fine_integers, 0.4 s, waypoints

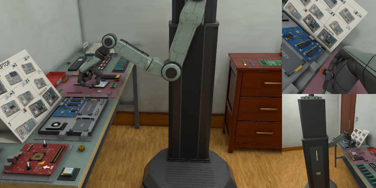R 118 -534 49, 1 2 -100, 16 -99 -2, 3, tips 22 40 128, 25 70 131, 8 54 75, -14 52 67. Base. Camera 1442 -106 618, -90 -11 -41, -11 99 -4
11771,-53411,4860,-31116,-2541,-225,290,2215,3985,12844,2451,6970,13097,835,5399,7532,-1417,5204,6732,0,0,0

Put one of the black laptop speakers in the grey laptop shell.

20077,-47118,4967,-30776,-747,-831,54,2321,4380,12679,2529,6633,12873,836,5401,7522,-1424,5216,6735,-17,0,0
